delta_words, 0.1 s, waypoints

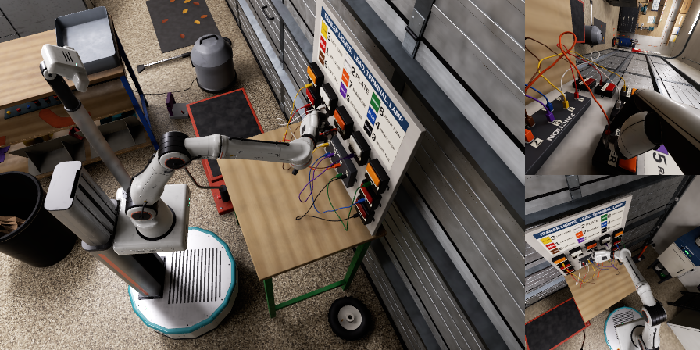R 208 1209 958, 80 48 36, -41 0 91, 0, tips 22 54 176, 22 82 179, 10 64 88, -14 61 79, -31 59 72. Base. Camera 1564, -5 85 53, 100 5 0

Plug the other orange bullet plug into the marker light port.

R right 1 tipaway 0t502523491i504477491m500500501r500500500l501500501 B500501500
